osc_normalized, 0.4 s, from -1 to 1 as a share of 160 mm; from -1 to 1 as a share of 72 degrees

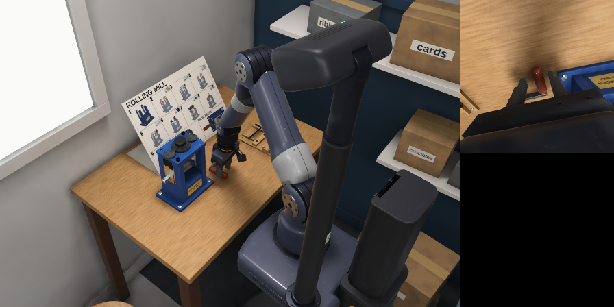R 485 -108 38, 10 2 -99, -18 98 0, 45. Base. Camera -315 681 1171, 51 -52 -68, -72 -69 0

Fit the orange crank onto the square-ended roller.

[0.001, -0.001, -0.091, 0.000, 0.000, 0.000, 0.17, 0.000, 0.000, 0.000]
